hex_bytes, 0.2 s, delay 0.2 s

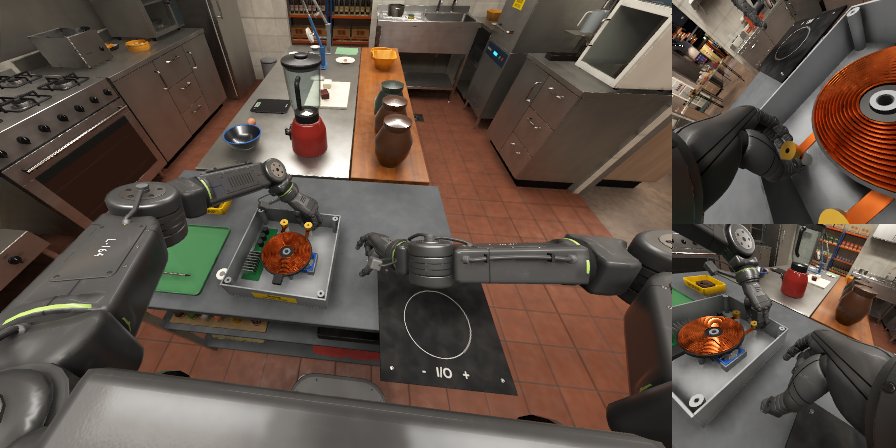R 59 476 269, -43 90 -2, -6 -1 100, 40, tips 12 3 105, 13 75 105, 5 36 62, -8 34 56, -17 33 50. L -89 568 445, 0 100 0, -96 0 27, 24, tips 16 -21 104, 20 -57 106, 5 -57 105, -9 -36 47, -18 -35 43. Base. Head 6 51. Camera 629, 0 78 62, 100 0 0

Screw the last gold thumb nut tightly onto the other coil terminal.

8008008008008008008178008008008008008008008008008008008008008008008008008008008008008D38007EE8018008008008008008008017FD80D809811819800800800800800
